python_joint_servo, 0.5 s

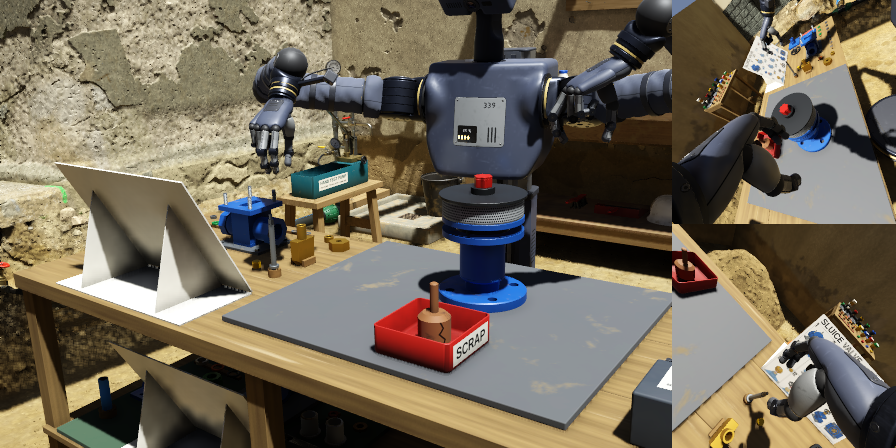R joints 106 66 -89 111 -102 74 -138, 540 -290 249, 0 0 -100, 100 9 0, 56, tips 15 11 124, 24 82 125, 6 83 125, -10 40 66, -21 39 60. L joints 112 68 -86 93 126 -86 -41, 477 305 321, 1 0 -100, -29 96 -1, 56, tips 15 -11 124, 24 -82 125, 6 -82 125, -10 -40 66, -21 -39 59. Torso joints 679. Camera 1776 532 536, -84 -47 -27, -48 88 -5
right.servo_j([1.852, 1.160, -1.545, 1.943, -1.786, 1.298, -2.407])
right.gripper.move(0.056)
right.move_thumb(0.015, 0.011, 0.124)
right.move_index(0.024, 0.082, 0.125)
right.move_middle(0.006, 0.083, 0.125)
right.move_ring(-0.010, 0.040, 0.066)
right.move_little(-0.021, 0.039, 0.060)
left.servo_j([1.957, 1.179, -1.493, 1.619, 2.196, -1.509, -0.712])
left.gripper.move(0.056)
left.move_thumb(0.015, -0.011, 0.124)
left.move_index(0.024, -0.082, 0.125)
left.move_middle(0.006, -0.082, 0.125)
left.move_ring(-0.010, -0.040, 0.066)
left.move_little(-0.021, -0.039, 0.059)
torso.move(0.679)

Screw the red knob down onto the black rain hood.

right.servo_j([1.853, 1.159, -1.545, 1.945, -1.787, 1.299, -2.406])
right.move_index(0.024, 0.083, 0.125)
left.servo_j([1.962, 1.199, -1.491, 1.622, 2.183, -1.514, -0.681])
left.move_thumb(0.014, -0.011, 0.124)
left.move_middle(0.006, -0.081, 0.125)
